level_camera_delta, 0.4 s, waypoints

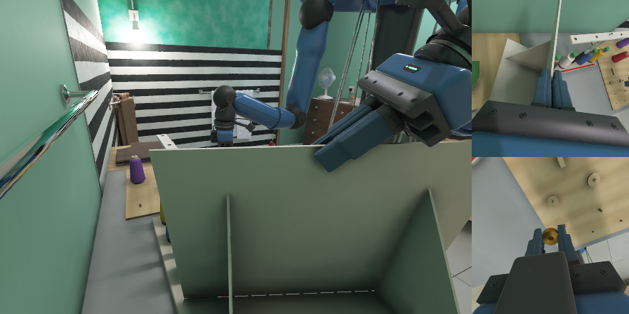R -37 313 766, -1 100 0, -12 -1 99, 25. L 105 90 252, -72 69 11, -3 -18 98, 7. Base. Camera 443, 1 36 93, 100 -2 0

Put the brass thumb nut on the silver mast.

R464418382489486514475 L501499500500500500493 B500500500
